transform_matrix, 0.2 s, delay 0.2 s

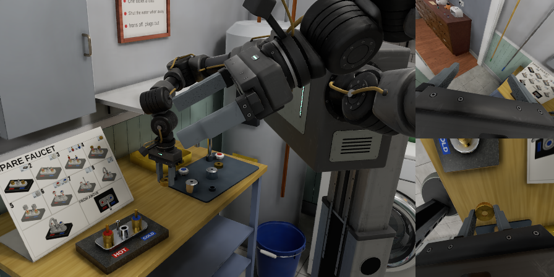R 419 -306 133, 0 0 -100, 70 -71 0, 39. L 448 418 607, 87 -7 -48, -6 -100 4, 110. Base. Camera 509 860 758, -18 -91 -37, -98 19 2
right matrix: 0.712 0.703 -0.002 0.419 0.702 -0.712 -0.004 -0.306 -0.004 0.002 -1.000 0.133; gripper: 0.039
left matrix: 0.484 -0.063 0.873 0.448 0.001 -0.997 -0.073 0.418 0.875 0.036 -0.483 0.607; gripper: 0.110
base: 0.000 0.000 0.000

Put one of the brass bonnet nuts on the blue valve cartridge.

right matrix: 0.549 0.836 -0.004 0.489 0.836 -0.549 -0.001 -0.226 -0.003 -0.003 -1.000 0.138; gripper: 0.000
left matrix: 0.484 -0.064 0.872 0.449 0.001 -0.997 -0.074 0.419 0.875 0.037 -0.483 0.607
